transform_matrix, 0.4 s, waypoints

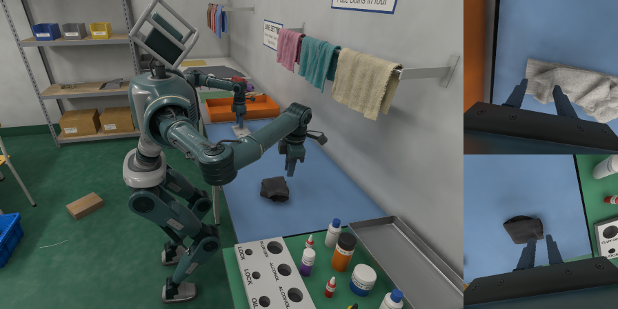R 416 -375 959, 1 8 -100, -18 -98 -8, 22. L 417 288 835, 0 0 -100, 4 -100 0, 51. Base. Camera 56 -1054 1472, 20 83 -52, 97 -23 0
right matrix: 0.984 -0.180 0.013 0.416 -0.181 -0.980 0.079 -0.375 -0.001 -0.080 -0.997 0.959; gripper: 0.022
left matrix: 0.999 0.039 -0.003 0.417 0.039 -0.999 -0.005 0.288 -0.003 0.005 -1.000 0.835; gripper: 0.051
base: 0.000 0.000 0.000

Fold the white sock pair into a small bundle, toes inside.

right matrix: 0.983 -0.180 0.013 0.416 -0.181 -0.980 0.079 -0.375 -0.001 -0.080 -0.997 0.959
left matrix: 0.999 0.037 -0.003 0.417 0.037 -0.999 -0.007 0.287 -0.003 0.007 -1.000 0.818
